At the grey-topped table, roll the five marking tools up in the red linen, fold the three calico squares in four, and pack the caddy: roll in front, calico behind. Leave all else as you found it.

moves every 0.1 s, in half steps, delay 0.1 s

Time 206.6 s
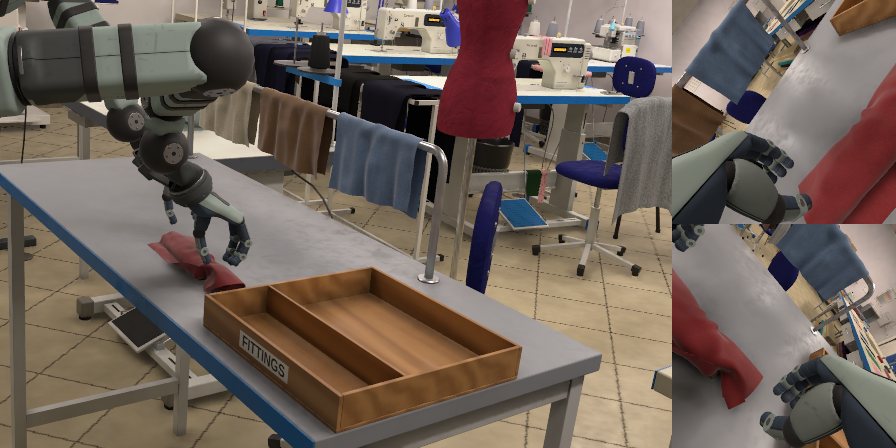C517 R466619570500600500587500549025t513521604i517558605m503559605r489560602e469532511 L446619626504600502410505456031t513483605i518439605m503439605r490438602e379519634

R482516518 L495498512498500504500
R487510513500502500500e491500527 L495500508
R491506505e494496516
hold
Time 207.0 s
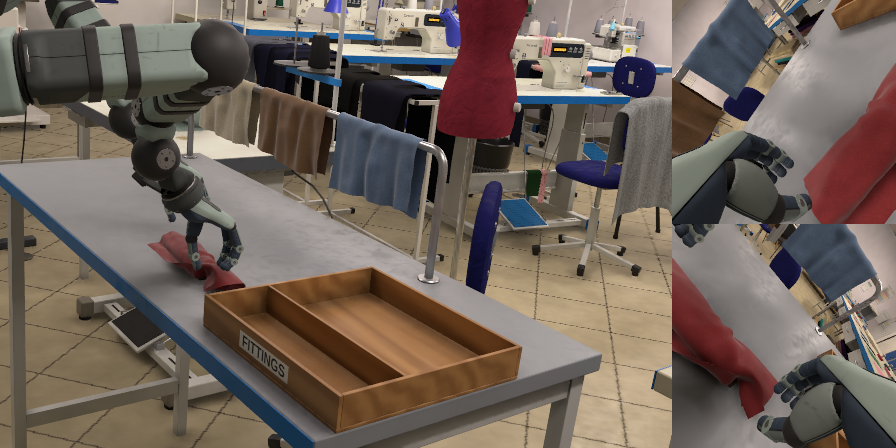C517 R464622573500600500588500547027t513520605i518559605m503559605r489559602e467533518 L446619628502600501410502456031t513483605i518439605m503439605r490438602e378519635

R498498498
hold
hold
hold
R498502500 L498500500500500502500
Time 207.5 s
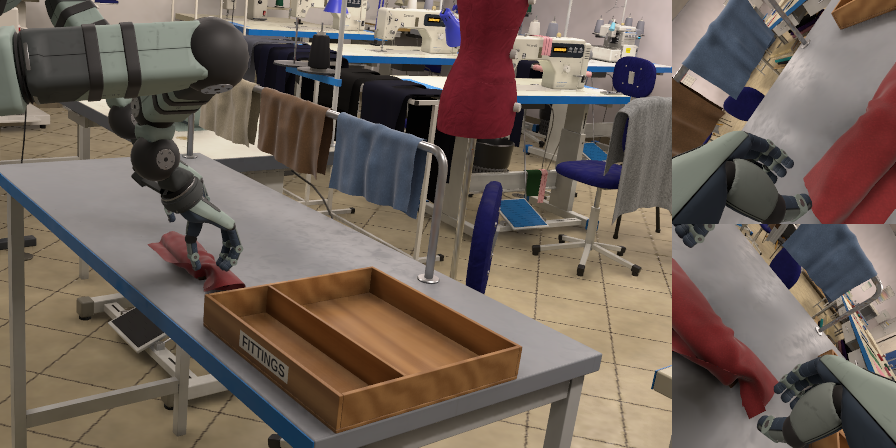C517 R464622573500600500588500547027t513520605i518559605m503559605r489559602e467533518 L446619628502600501410502456031t513483605i518439605m503439605r490438602e378519635

R498506498 L498506500
R498508498 L500510500
R500508498 L500510500500500502500
R500508500 L500508500
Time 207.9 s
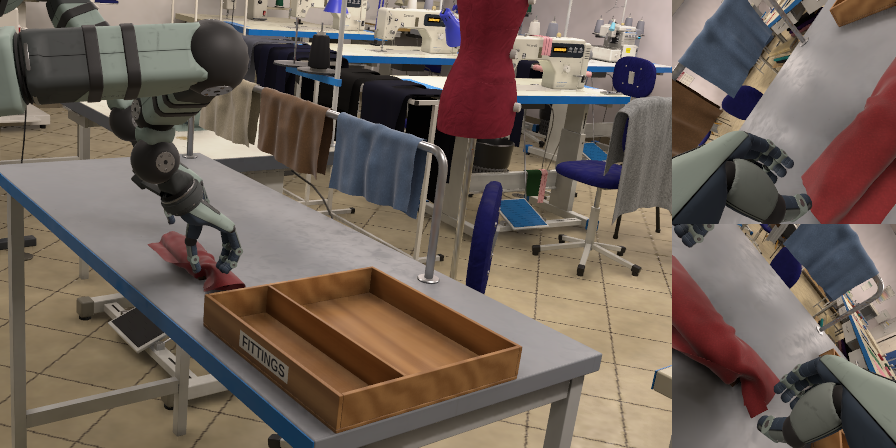C517 R464623573500600500588500547027t513520605i518559605m503559605r489559602e467534518 L446620629501600500410501456031t513483605i518439605m503439605r490438602e379520634

R498508500 L498510500
R498508500 L498510498500500502500
R498508498 L498510498
R498508498 L500510500498500502500
